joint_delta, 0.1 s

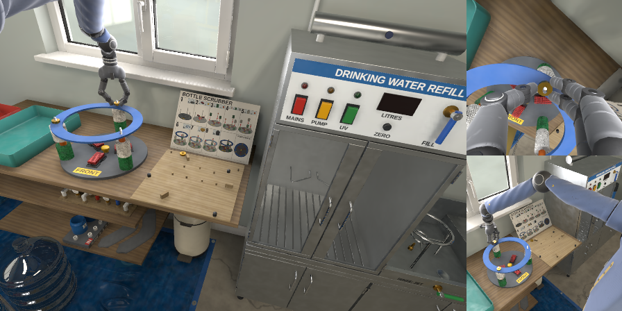R joints 101 3 -146 55 -46 39 -138, 1010 -102 216, -1 -1 -100, 35 -94 0, 20, tips 0 -23 176, 15 20 178, -15 19 178. Torso joints 878. Base. Camera -155 -596 760, 82 -8 -57, -1 -99 11

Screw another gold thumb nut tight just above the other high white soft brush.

R470518584469406452651485t500506498i500496498m500495498 T503 B500500500
